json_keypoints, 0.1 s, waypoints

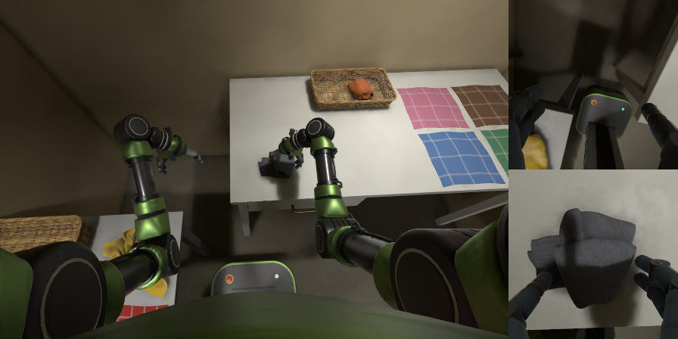R 555 -151 848, 1 11 -99, -10 -99 -11, 98, tips 0 -58 146, 12 57 147, -12 57 147. L 507 239 948, 0 0 -100, 17 -98 0, 116, tips 0 67 145, 12 -66 147, -12 -66 147. Base. Head -3 62. Camera 98 -3 1663, 47 -2 -88, -5 -100 0
{"right": {"points": [554.0, -164.2, 967.7, 561.3, -92.8, 854.8, 549.2, -209.9, 842.0], "thumb": [0.0, -58.4, 145.9], "index": [11.5, 57.4, 147.1], "middle": [-11.5, 57.0, 147.0]}, "left": {"points": [507.3, 238.8, 1067.6, 518.8, 171.4, 947.7, 495.2, 305.7, 947.5], "thumb": [0.0, 67.5, 145.5], "index": [11.5, -65.9, 146.5], "middle": [-11.5, -66.0, 146.6]}, "base": [0.0, 0.0, 0.000], "head": [-0.052, 1.082]}

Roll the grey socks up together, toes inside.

{"right": {"points": [553.3, -164.4, 949.0, 559.8, -92.4, 835.8, 548.7, -211.8, 823.5], "thumb": [0.0, -59.5, 145.9], "index": [11.5, 58.5, 147.0], "middle": [-11.5, 58.2, 147.0]}, "left": {"points": [506.5, 238.5, 1068.1, 517.9, 171.3, 948.3, 494.5, 305.1, 948.0], "thumb": [0.0, 67.5, 145.3], "index": [11.5, -66.3, 146.6], "middle": [-11.5, -66.4, 146.7]}, "base": [-0.1, 0.0, 0.000]}
